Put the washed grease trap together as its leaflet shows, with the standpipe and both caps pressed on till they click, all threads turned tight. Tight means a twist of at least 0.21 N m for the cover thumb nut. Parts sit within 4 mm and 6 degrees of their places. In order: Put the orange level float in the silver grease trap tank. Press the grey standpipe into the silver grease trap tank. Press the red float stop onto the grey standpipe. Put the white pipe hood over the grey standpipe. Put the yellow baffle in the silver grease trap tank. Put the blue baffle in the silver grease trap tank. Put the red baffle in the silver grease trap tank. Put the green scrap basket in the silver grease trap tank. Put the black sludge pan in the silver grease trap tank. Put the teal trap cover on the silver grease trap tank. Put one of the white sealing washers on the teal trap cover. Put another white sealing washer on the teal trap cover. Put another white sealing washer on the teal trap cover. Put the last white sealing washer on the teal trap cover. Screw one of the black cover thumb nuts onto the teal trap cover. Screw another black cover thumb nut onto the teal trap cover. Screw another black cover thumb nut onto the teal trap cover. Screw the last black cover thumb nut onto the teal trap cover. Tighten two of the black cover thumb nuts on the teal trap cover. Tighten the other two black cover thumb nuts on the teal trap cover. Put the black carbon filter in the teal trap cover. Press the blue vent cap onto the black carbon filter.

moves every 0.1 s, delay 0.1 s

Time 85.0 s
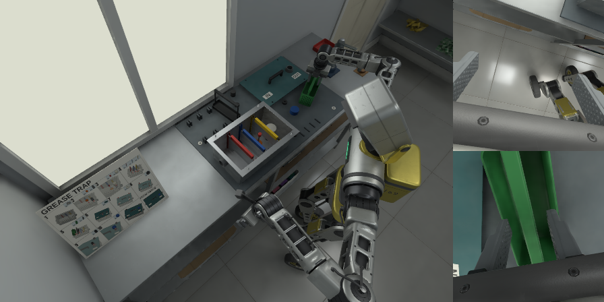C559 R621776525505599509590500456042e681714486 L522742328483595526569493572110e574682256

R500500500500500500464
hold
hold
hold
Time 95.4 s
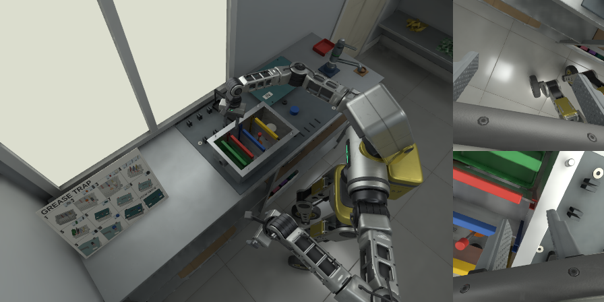C559 R505756436494598483406500535042e574708468 L528742312480595523558493581110e590683248

R501505542497551502500
R501505543498551503500
R501504543498551503500
R502505543499551503500e517498514
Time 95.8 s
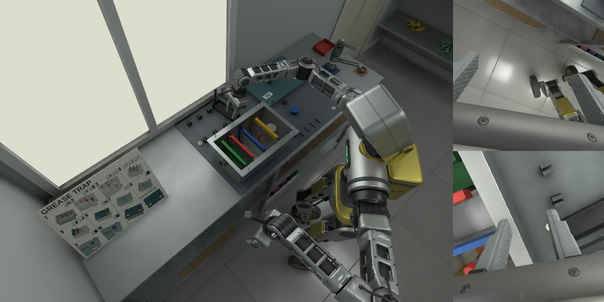C559 R505758455479597490456500590042e585710479 L528742312479595523558493581110e590683248

R503505544500551503500e514497511
R503504543500549503500e509498507
R503505540500546503500e505499504
R503509536501542503500
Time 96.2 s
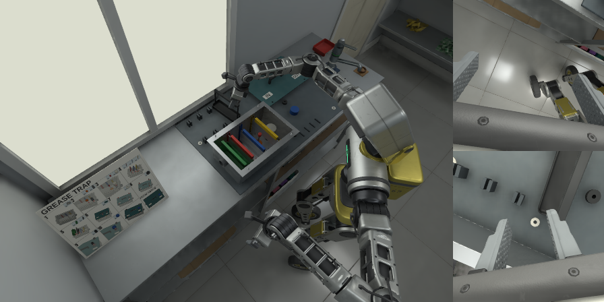C559 R506760473473596508528500596042e591709484 L528742312479595523558493581110e590683248

R503513531502536502500
R502511519501522501500
R501504507
R500500500500501500500
